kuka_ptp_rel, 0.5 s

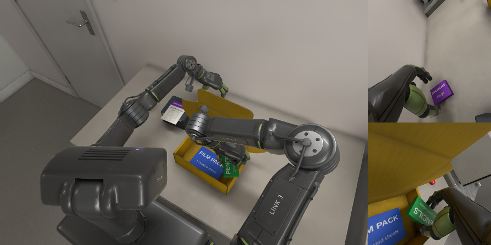R joints 117 9 -111 111 -80 102 -31, 380 -71 129, -12 -6 -99, 53 -85 -2, 47, tips 15 14 124, 23 77 126, 6 76 125, -10 43 56, -22 42 51. L joints 72 18 -47 43 76 -71 -57, 681 154 61, 15 5 -99, -40 92 -2, 62, tips 15 -8 125, 23 -85 125, 7 -86 125, -10 -40 66, -21 -39 59. Torso joints 389. Base. Camera 9 -192 874, 47 38 -80, 53 -84 -9

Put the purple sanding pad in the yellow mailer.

R: PTP_REL {A1 -6.14, A2 -9.08, A3 1.51, A4 -11.99, A5 -2.73, A6 4.96, A7 -8.36}
R: GRIP(32.1)
L: PTP_REL {A1 0.00, A2 -0.11, A3 -0.01, A4 0.06, A5 -0.23, A6 0.38, A7 0.22}
L: GRIP(62.3)
